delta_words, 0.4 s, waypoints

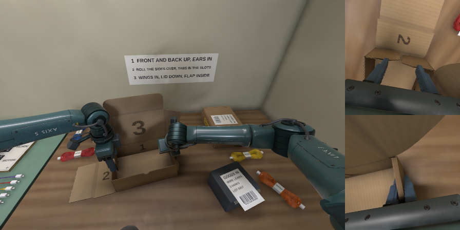R -11 503 423, -13 88 46, 96 0 27, 10. L -219 455 334, 0 100 2, -27 -2 96, 62. Base. Camera 536, 0 60 80, 100 0 0

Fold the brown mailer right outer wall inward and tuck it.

R right 3 down 36 tipnear 1 tipright 1 close 3 L left 1 down 13 near 2 tipnear 1 open 1 B500500500
